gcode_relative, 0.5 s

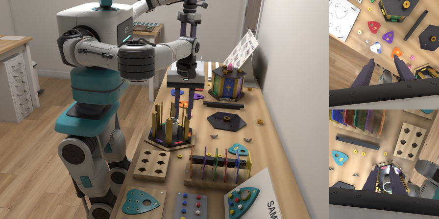R 397 -139 169, 0 1 -100, -99 -15 0, 33. L 350 390 287, -1 0 -100, 69 -72 0, 61. Base. Camera 471 -1092 683, -13 88 -46, 99 17 4

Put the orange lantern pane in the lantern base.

T1 G91 G1 X37.2 Y-103.3 Z-21.7 A-0.1 B0.3 C-5.2 S26.6
